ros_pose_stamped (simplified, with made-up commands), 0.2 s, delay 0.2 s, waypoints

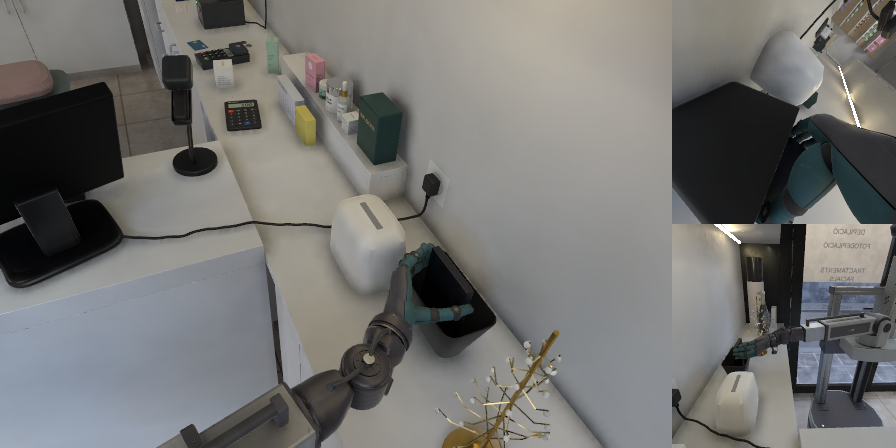R 294 -756 137, -2 -100 -3, 100 -2 0, 93, tips 13 -6 123, 20 107 116, 3 108 120, -14 108 118, -28 102 98. Camera -75 -385 727, 66 -30 -69, -39 -92 3
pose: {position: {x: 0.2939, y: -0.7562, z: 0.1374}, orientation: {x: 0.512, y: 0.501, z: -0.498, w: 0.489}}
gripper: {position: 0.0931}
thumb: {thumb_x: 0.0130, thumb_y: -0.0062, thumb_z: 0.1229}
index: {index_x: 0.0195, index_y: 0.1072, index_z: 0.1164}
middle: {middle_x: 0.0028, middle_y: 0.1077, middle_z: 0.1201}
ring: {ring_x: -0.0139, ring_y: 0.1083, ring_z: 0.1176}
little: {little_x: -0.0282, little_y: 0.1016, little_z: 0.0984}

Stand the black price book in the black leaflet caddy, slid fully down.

pose: {position: {x: 0.2937, y: -0.7565, z: 0.1345}, orientation: {x: 0.511, y: 0.504, z: -0.499, w: 0.486}}
gripper: {position: 0.0844}
thumb: {thumb_x: 0.0126, thumb_y: 0.0118, thumb_z: 0.1238}
index: {index_x: 0.0205, index_y: 0.0942, index_z: 0.1205}
middle: {middle_x: 0.0037, middle_y: 0.1018, middle_z: 0.1211}
ring: {ring_x: -0.0126, ring_y: 0.1015, ring_z: 0.1196}
little: {little_x: -0.0282, little_y: 0.1017, little_z: 0.0987}
